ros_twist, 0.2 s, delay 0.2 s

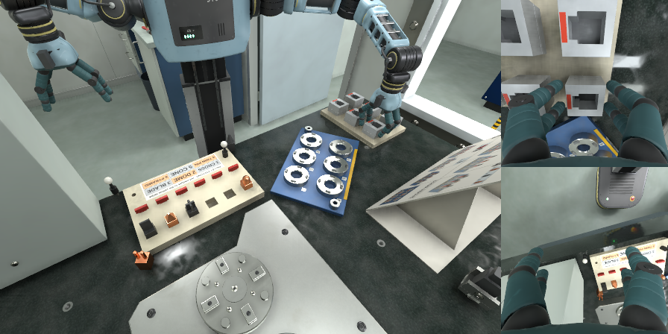R 333 -350 252, 0 0 -100, 0 100 0, 112, tips 19 -66 131, 19 66 131, -19 66 131, -19 -66 131. L 440 487 49, 0 0 -100, 96 26 0, 60, tips 19 38 131, 19 -38 131, -19 -38 131, -19 38 131. Base. Camera 969 -100 548, -68 19 -71, 29 96 -2

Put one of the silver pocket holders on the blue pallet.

right_twist: {linear: {x: 0.000, y: 0.000, z: 0.000}, angular: {x: 0.00, y: 0.00, z: 0.00}}
right_gripper: {position: 0.112}
right_thumb: {thumb_x: 0.000, thumb_y: 0.000, thumb_z: 0.000}
right_index: {index_x: 0.000, index_y: 0.000, index_z: 0.000}
right_middle: {middle_x: 0.000, middle_y: 0.000, middle_z: 0.000}
right_ring: {ring_x: 0.000, ring_y: 0.000, ring_z: 0.000}
left_twist: {linear: {x: 0.000, y: 0.000, z: 0.000}, angular: {x: 0.00, y: 0.00, z: 0.00}}
left_gripper: {position: 0.032}
left_thumb: {thumb_x: 0.000, thumb_y: 0.011, thumb_z: -0.004}
left_index: {index_x: 0.000, index_y: -0.004, index_z: -0.004}
left_middle: {middle_x: 0.000, middle_y: -0.004, middle_z: -0.004}
left_ring: {ring_x: 0.000, ring_y: 0.004, ring_z: -0.004}
cmd_vel: {linear: {x: 0.000, y: 0.000}, angular: {z: 0.00}}
